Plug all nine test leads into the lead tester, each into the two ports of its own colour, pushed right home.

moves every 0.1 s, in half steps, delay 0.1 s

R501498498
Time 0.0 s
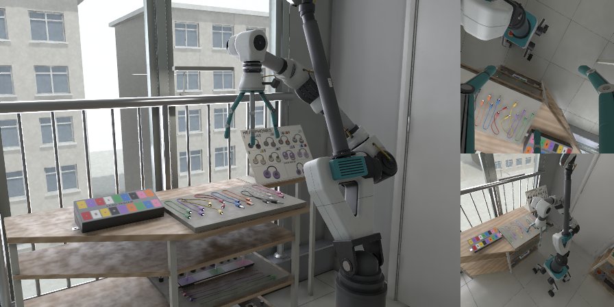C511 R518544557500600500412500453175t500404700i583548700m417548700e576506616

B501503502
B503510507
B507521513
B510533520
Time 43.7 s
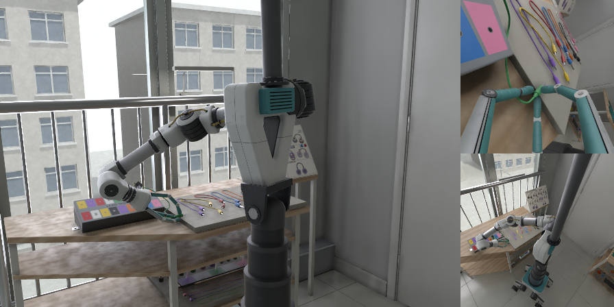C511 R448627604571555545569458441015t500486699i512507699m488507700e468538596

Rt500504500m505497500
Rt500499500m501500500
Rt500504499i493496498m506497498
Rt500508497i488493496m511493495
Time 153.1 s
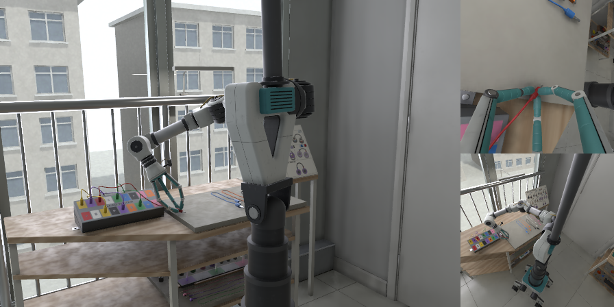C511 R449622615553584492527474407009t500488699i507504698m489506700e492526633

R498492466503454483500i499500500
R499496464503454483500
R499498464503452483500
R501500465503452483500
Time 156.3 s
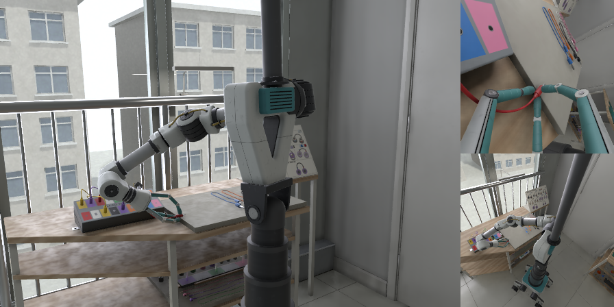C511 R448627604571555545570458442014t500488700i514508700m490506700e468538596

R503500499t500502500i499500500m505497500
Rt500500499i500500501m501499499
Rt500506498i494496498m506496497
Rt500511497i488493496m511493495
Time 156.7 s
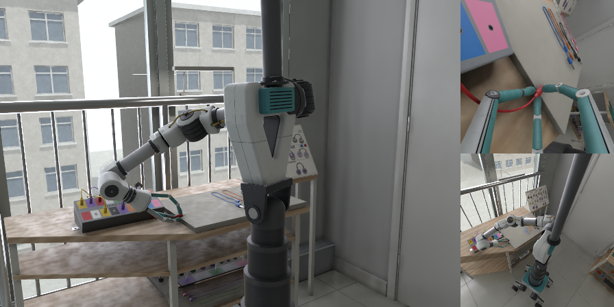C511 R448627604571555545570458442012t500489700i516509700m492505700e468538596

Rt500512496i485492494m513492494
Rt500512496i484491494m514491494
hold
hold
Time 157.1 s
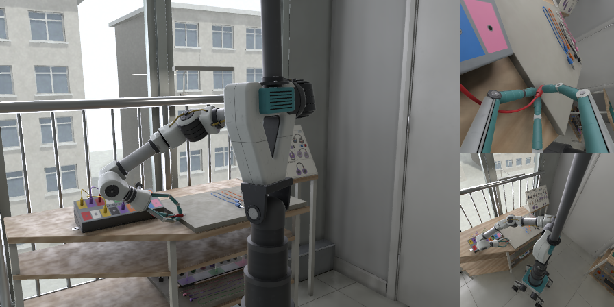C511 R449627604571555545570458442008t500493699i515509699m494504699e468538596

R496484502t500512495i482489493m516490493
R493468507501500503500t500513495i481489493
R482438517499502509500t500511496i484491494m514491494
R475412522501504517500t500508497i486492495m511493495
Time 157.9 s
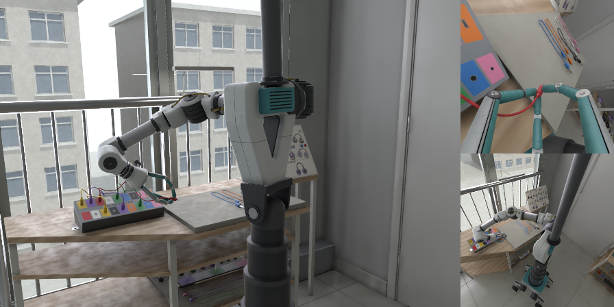C511 R441609609563566542573469439008t500493699i515508700m494504699e470523606

R440404505499516547500
R436410500498516546500
R431416497499514547500
R427422492499514547500
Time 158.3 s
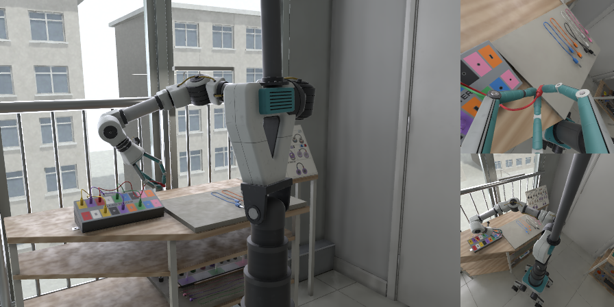C511 R430595610547581536573488433008t500493699i515508700m494504699e474507613

R424430486498514548500
R423436483498516548500
R421444479498514548500
R420452476499514547500
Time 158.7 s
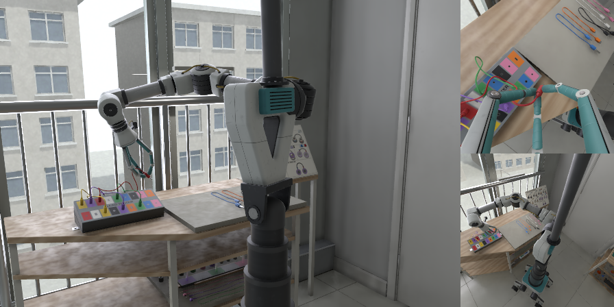C511 R417585608526591532568506427008t500493699i515508700m494504699e478498616

R420460474499514547500
R422468470499514547500
R423476469498514548500
R424482467498514548500
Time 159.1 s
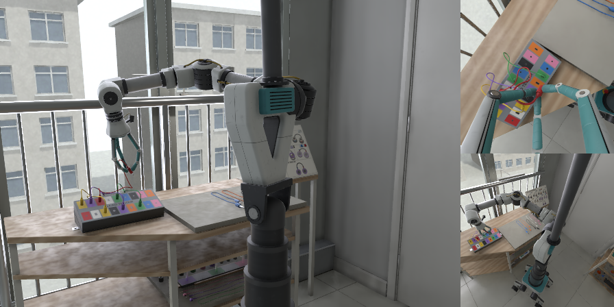C511 R402579603504595530558522422008t500493699i515508700m494504699e479493617

R428492465498514548500
R429502463498514548500
R433512463498514548500
R437522461498514548500
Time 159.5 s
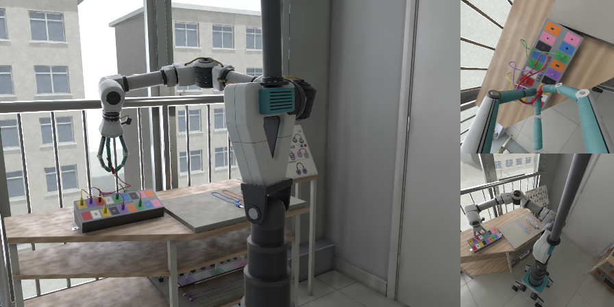C511 R388578598481593530543535417008t500493699i515508700m494504699e480492617

R443534460499514544500
R445548456499512539500
R446566455500508531500
R449584454499506521500
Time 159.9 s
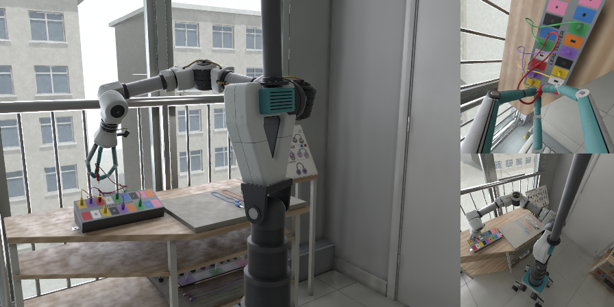C511 R376585591460586531526544414008t500493699i515508700m494504699e477495614

R460592459500502512500e459556456
R471592463e466556460
R485578472501500503500
R494562480
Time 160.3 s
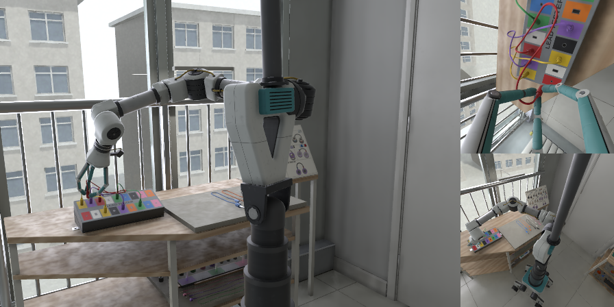C511 R370600585456584532522545413008t500493699i515508700m494504699e471504607

R500540486
R501524494
R503512495
hold
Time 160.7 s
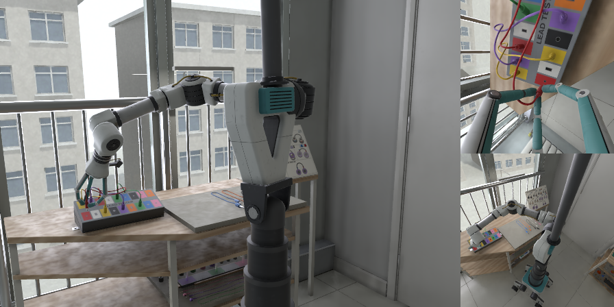C511 R370605584456584532522545413008t500493699i515508700m494504699e470507606

hold
hold
hold
R500506500501498506500t500510496i485491494m512492494
R498516503504498509500m513492494
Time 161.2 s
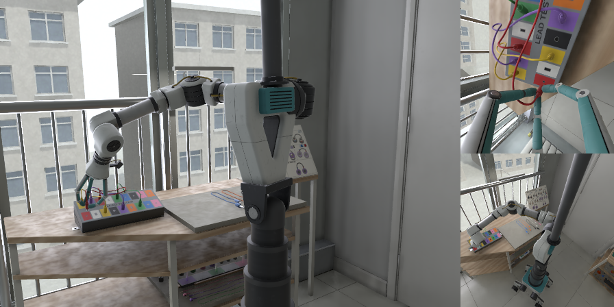C511 R370606584456584532522545413008t500493699i515508700m494504699e470508606

R500522504504498509500
R497522505503500507500
R498516503
R498514503501500503500
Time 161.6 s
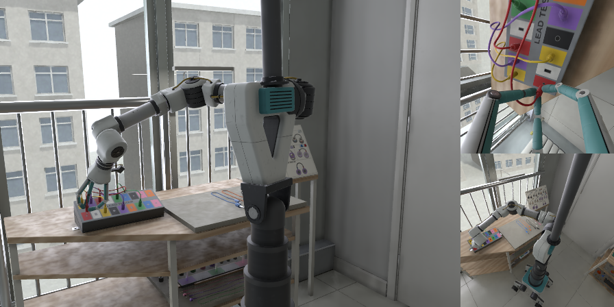C511 R369609585452581533521547414007t500493699i515508700m495504699e470509606

R499514502
R500514504
R500516504
R499518506
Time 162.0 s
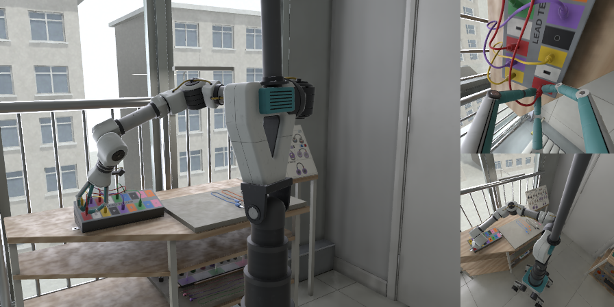C511 R369612586451581533520547414007t500493698i515508699m495504699e470511606

R499520506t500512496i483490494m515491494
R499518506t500513495i481489492m517490492
R500516504t500515494i479488491m519490491
hold
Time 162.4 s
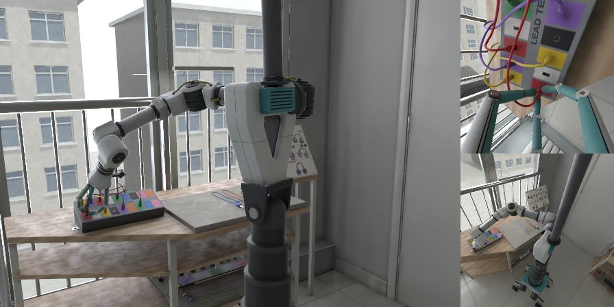C511 R369614586451581533520547414006t500494698i513509699m494502698e470512606

Ri481487492
Rt500514495
hold
hold
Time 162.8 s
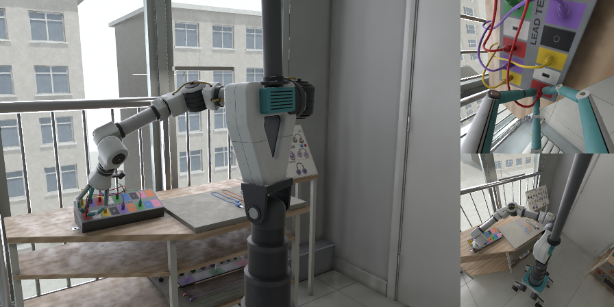C511 R369614587451581533520547414006t500494698i512510698m493501698e470513606

R501502498
R499498497500500500500m519491492
R499496497t500508497i487489495m513495495
Rt500497500i496494499m501502499
Rt500490501i502498501m492507501
R501498498t500489502i503499501m491508501
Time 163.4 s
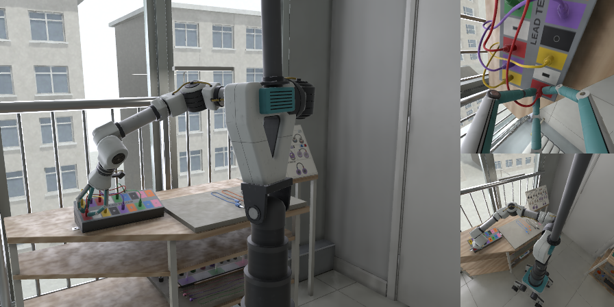C511 R369614586451581533520547414008t500492698i512510699m493502699e470513606

Rt500492501i503499500m492507501
Rt500497500m497502500
Ri501499500
Rt500501500m501499500
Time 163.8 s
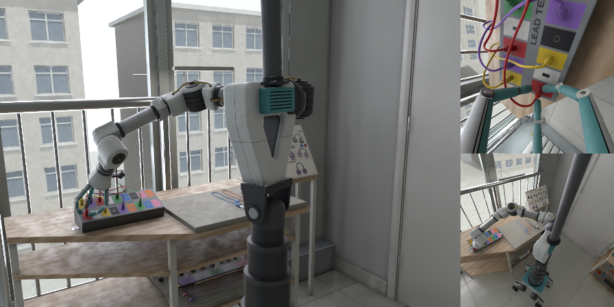C511 R369614587451581533520547414024t500482699i516509699m484510699e470513606

R500494496i499500500
R501490494i499500500
R501486494500500496500
R501482494497502489500
R499472494495506478500
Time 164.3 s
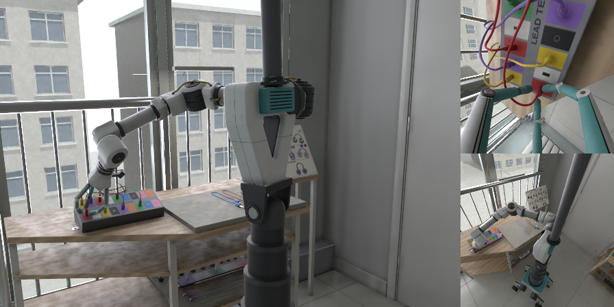C511 R369613586451581533521547414022t500483699i516509700m485509700e470512606

R498464492491508469500t500498500i501501500m498501500
R500452488489510465500t500497500
R506442490485512463500
R525432494482514465500t500498500
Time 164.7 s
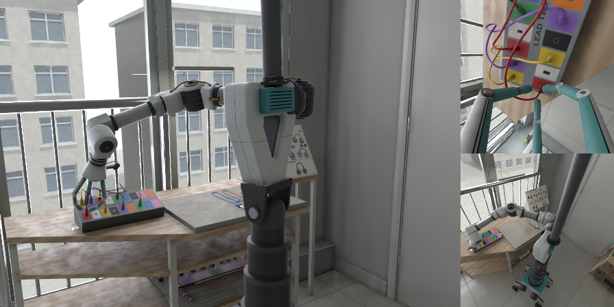C511 R369609585465588531524541412025t500481699i516509700m483510700e468512603

R543428503480518468500
R568432519476522471500t500501500
R587440535474526474500t500501500
R605454551474526474500
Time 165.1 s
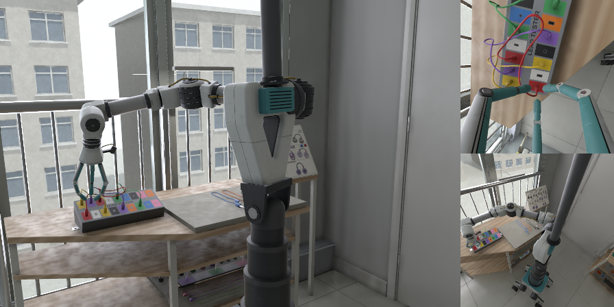C511 R376599585485596523521526406027t500480699i516510700m483510700e468510603

R614464559474524477500
R621476563478522479500
R622482564479520480500
R621490566481520481500
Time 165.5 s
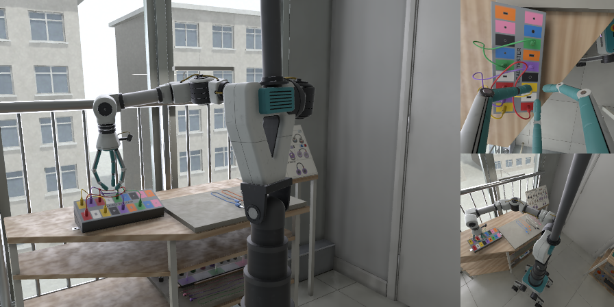C511 R395592594500599510510510401026t500481699i516510700m483510700e478507618

R621494566481518481500e584504585
R620500568481518481500e591506580
R622504569481516481500
R622506569483516482500
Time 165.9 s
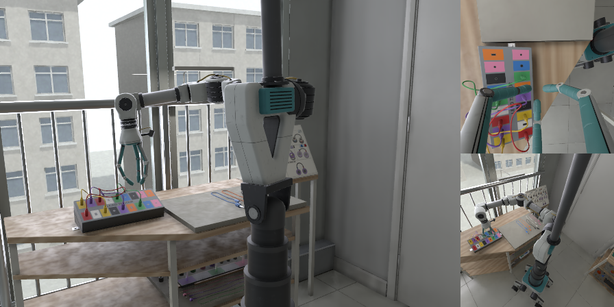C511 R415592604510599499500499400026t500481699i516510700m483510700e492507633

R622510569483516482500
R620512568483516482500
R620516568483516482500
R620518568484516483500
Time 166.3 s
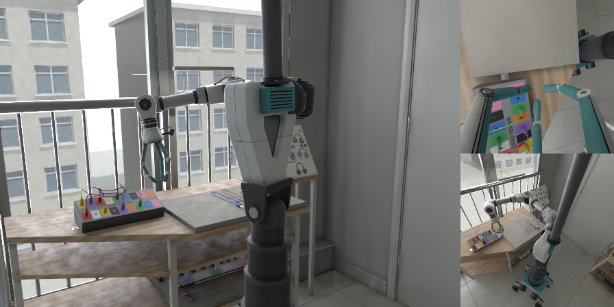C511 R436593616519597488490490401026t500481699i516510700m483510700e508510645

R619520569483516485500
R619522569483518485500
R619526569483518482500
R619528569483518482500
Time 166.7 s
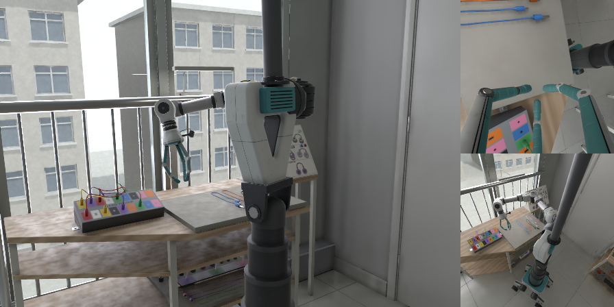C511 R458597628526593475478481404026t500481699i516510700m483510700e529515653

R618532568483516482500
R618534568481518481500
R616538567481518481500
R616546567479520480500e558530505
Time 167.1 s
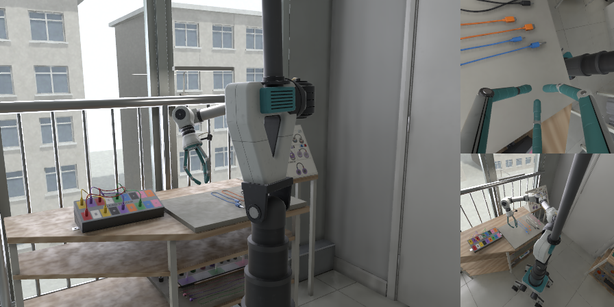C511 R475601638531588465468474409026t500481699i516510700m483510700e540518656

R611550564478522479500
R603556557479520480500
R590556549483518482500
R570554534489512488500
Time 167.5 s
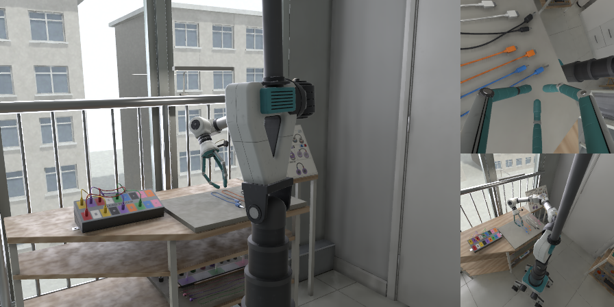C511 R494609648536579450454468417026t500481699i516510700m483510700e548523656

R551548520493508493500
R530534509
R518524502
hold
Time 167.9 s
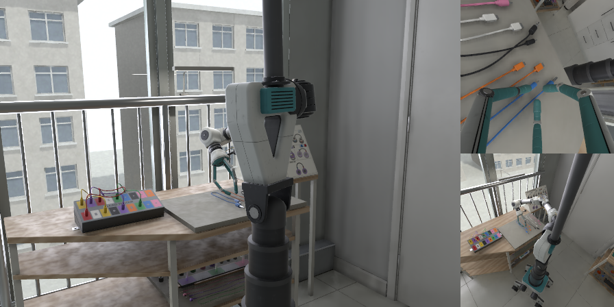C511 R504617653537574443448466422026t500481699i516510700m483510700e551528656

hold
hold
R499498497
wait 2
R504506490496500495500t500501500i498499500m502499500
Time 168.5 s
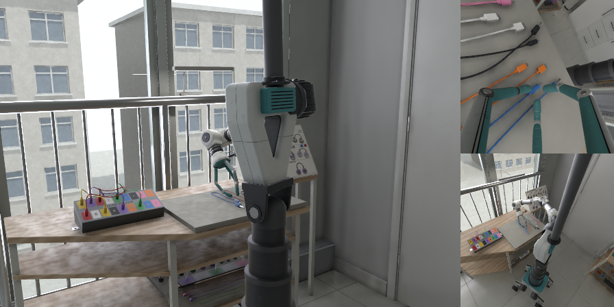C511 R504619653537574443448466422026t500481699i516510700m483510700e551529656

R508514486489500491500t500504499i494496498m506497498
R511524483487500490500t500502500i498499500m502499500
R510528485490500494500t500502499i497498499m503498499
R508526486t500503499i497498499m504498499
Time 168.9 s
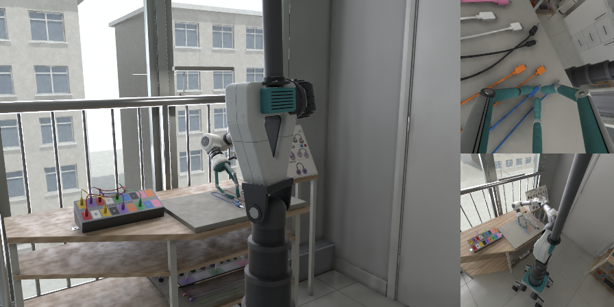C511 R506621652540569440446464424019t500483699i513507699m486508699e548532655

R506520490t500500501i501501501m499500501
Rt500499501i503502501m498501501
hold
R499500497500500500500
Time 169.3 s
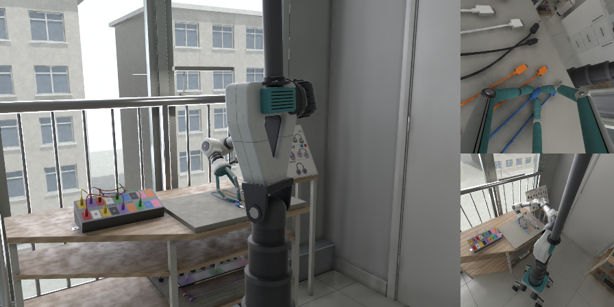C511 R507624650540568438446463424019t500484699i514508699m486508699e547534655

Rt500504500i496498500m504498500
hold
Ri496498500m504498500
Rt500501500i498499499m502498499
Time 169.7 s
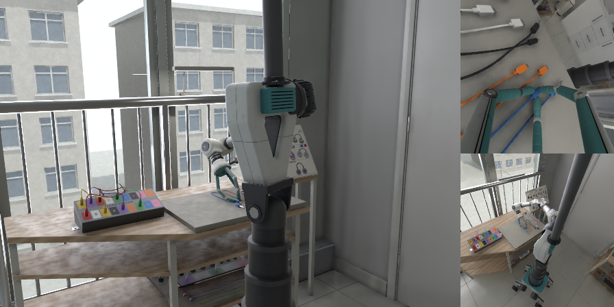C511 R507625650540568438446463424013t500487699i510506699m489507700e547535655

R499498494t500503499i496498498m505496498
hold
Rt500504499i497498499
Rm504496498
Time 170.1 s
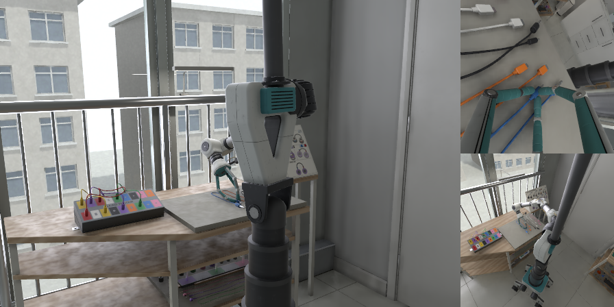C511 R506625650540568438446463424009t500487699i507504698m490507699e547535655

hold
Rm504495498
hold
hold
R497490493500498500500
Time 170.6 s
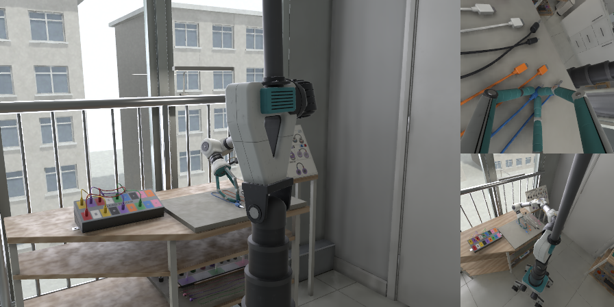C511 R506625650540568438446463424008t500488699i506504697m490507699e547535655

R492482490500494500500
R480472483500484500500
R469468474500472500500
R458470465500462500500
